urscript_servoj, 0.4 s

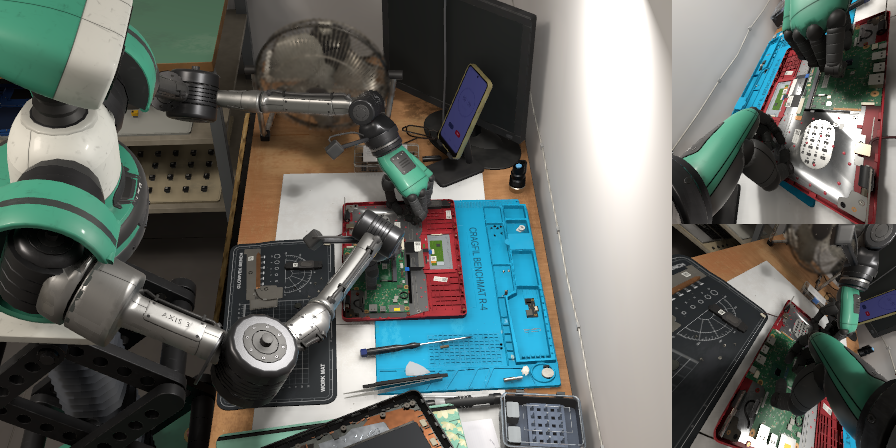R joints 72 20 -84 82 85 -51 -33, 470 87 23, 0 0 -100, 4 100 0, 15, tips 17 26 106, 17 68 108, 6 44 75, -10 40 66, -21 39 60. L joints 31 42 -24 90 66 -63 -35, 541 238 8, 1 0 -100, -67 75 -1, 2, tips 17 -35 106, 18 -59 108, 7 -44 75, -10 -40 66, -21 -39 60. Torso joints 225. Base. Camera 446 -1099 1246, -2 73 -68, 100 -3 -6
servoj([1.2496, 0.3471, -1.4626, 1.4344, 1.4866, -0.8919, -0.5838]) # right
rq_move(215) # right
set_thumb([0.017, 0.026, 0.106]) # right
set_index([0.017, 0.068, 0.108]) # right
set_middle([0.006, 0.044, 0.075]) # right
set_ring([-0.010, 0.040, 0.066]) # right
set_little([-0.021, 0.039, 0.060]) # right
servoj([0.5342, 0.7331, -0.4272, 1.5674, 1.1589, -1.0958, -0.6024]) # left
rq_move(251) # left
set_thumb([0.017, -0.035, 0.106]) # left
set_index([0.018, -0.059, 0.108]) # left
set_middle([0.007, -0.044, 0.075]) # left
set_ring([-0.010, -0.040, 0.066]) # left
set_little([-0.021, -0.039, 0.060]) # left
set_torso([0.225])
set_base([0.000, 0.000, 0.0000])

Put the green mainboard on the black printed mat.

servoj([1.2382, 0.3319, -1.4621, 1.4007, 1.4906, -0.8856, -0.6082]) # right
rq_move(214) # right
set_thumb([0.017, 0.025, 0.107]) # right
servoj([0.5343, 0.7293, -0.4324, 1.5581, 1.1547, -1.0950, -0.6056]) # left
rq_move(248) # left
set_index([0.017, -0.062, 0.111]) # left
set_middle([0.006, -0.044, 0.075]) # left
set_ring([-0.010, -0.040, 0.067]) # left
set_little([-0.021, -0.039, 0.059]) # left
set_base([0.000, 0.000, 0.0001])
